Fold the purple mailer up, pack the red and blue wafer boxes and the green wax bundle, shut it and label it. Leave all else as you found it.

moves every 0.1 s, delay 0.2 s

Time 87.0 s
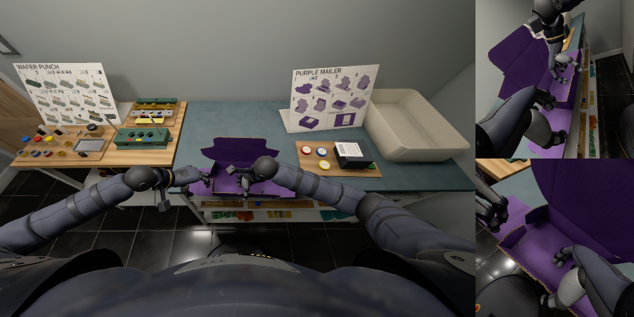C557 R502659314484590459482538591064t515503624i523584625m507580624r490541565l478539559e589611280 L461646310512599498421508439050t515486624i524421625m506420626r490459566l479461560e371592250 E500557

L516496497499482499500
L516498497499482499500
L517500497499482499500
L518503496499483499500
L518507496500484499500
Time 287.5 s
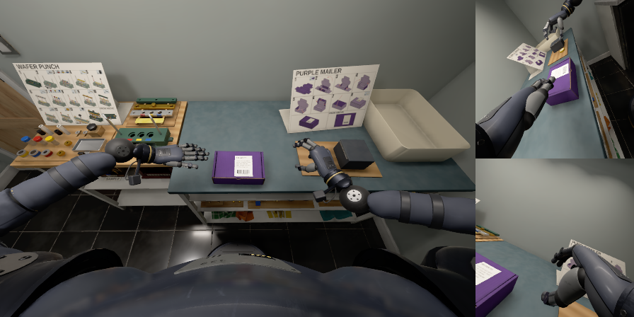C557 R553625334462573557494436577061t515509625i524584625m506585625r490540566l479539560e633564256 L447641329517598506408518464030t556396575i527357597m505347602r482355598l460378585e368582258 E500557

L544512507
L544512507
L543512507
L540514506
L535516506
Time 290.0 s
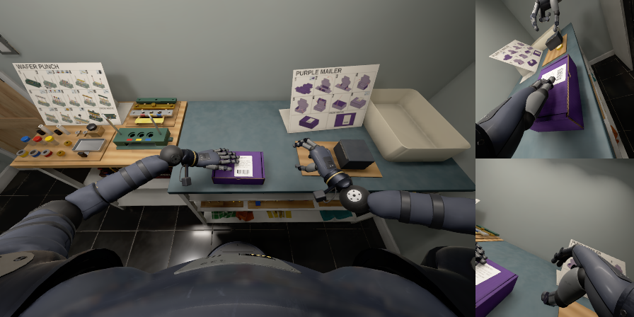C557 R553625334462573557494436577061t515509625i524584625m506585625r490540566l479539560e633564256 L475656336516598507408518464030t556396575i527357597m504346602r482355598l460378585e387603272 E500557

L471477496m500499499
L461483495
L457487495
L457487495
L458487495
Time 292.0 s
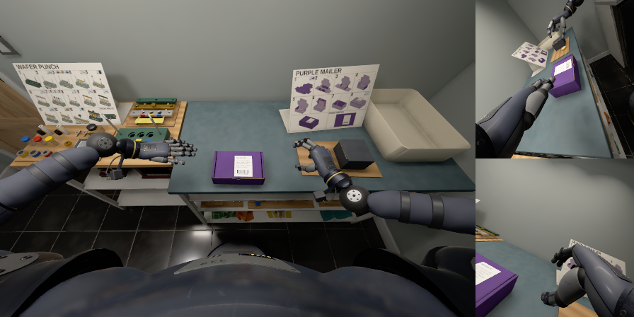C557 R553625334462573557494436577061t515509625i524584625m506585625r490540566l479539560e633564256 L433637331516599506408517464030t556396575i527357597m505347602r482355598l460378585e365577255 E500557

hold
hold
hold
hold
hold
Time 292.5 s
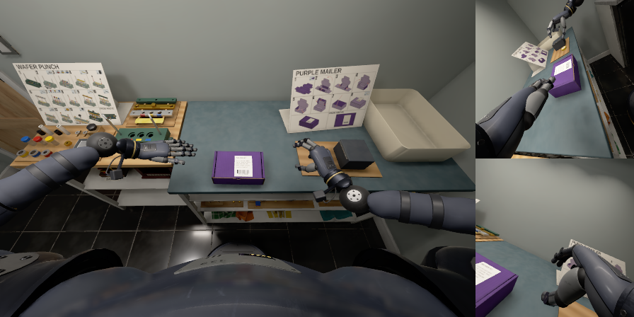C557 R553625334462573557494436577061t515509625i524584625m506585625r490540566l479539560e633564256 L433637331516599506408517464030t556396575i527357597m505347602r482355598l460378585e365577255 E500557

done
